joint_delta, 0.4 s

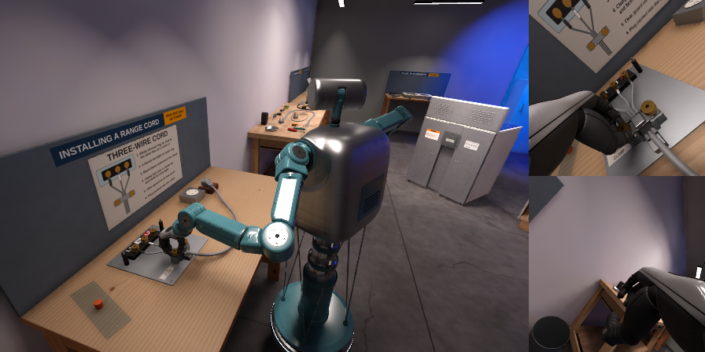R joints 43 109 -93 122 -71 -45 164, 376 -498 132, 65 2 -76, 76 -16 64, 18, tips 17 23 106, 17 70 108, 6 44 75. L joints -47 41 58 110 57 -58 10, 242 626 60, 0 0 -100, -86 -51 0, 12, tips 24 -33 123, 22 -65 126, 6 -56 123. Torso joints 345. Base. Camera -473 868 723, 65 -61 -45, -67 -74 4

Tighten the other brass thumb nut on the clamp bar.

R499496498495498499503501t500500500i500500500m500500500 L505519512441647500266488t490466483i498523491m500510494 T502 B500500500
